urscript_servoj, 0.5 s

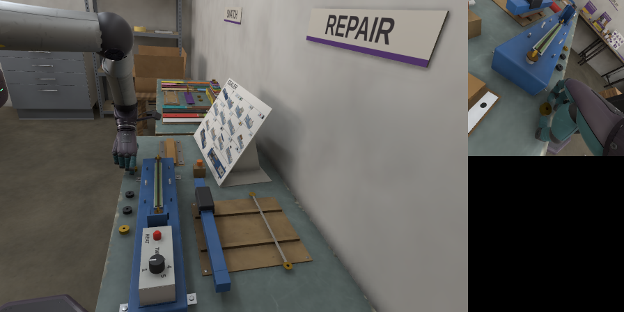R joints -19 93 48 76 100 -85 2, 398 259 0, 0 0 -100, 0 -100 0, 21, tips 17 22 107, 17 71 107, 6 45 69, -10 42 60, -22 40 55. Torso joints 848. Base. Camera 497 -621 511, 25 86 -45, 97 -24 8
servoj([-0.3232, 1.6308, 0.8298, 1.3204, 1.7375, -1.4880, 0.0320])
rq_move(200)
set_thumb([0.017, 0.022, 0.107])
set_index([0.017, 0.071, 0.107])
set_middle([0.006, 0.045, 0.069])
set_ring([-0.010, 0.042, 0.060])
set_little([-0.022, 0.040, 0.055])
set_torso([0.848])
set_base([0.000, 0.000, 0.0000])

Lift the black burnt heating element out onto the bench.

servoj([-0.2701, 1.5086, 0.9018, 1.4387, 1.7808, -1.5683, 0.0459])
rq_move(203)
set_thumb([0.017, 0.023, 0.106])
set_middle([0.006, 0.044, 0.074])
set_ring([-0.010, 0.042, 0.064])
set_little([-0.021, 0.039, 0.058])
set_base([0.000, 0.000, -0.0002])
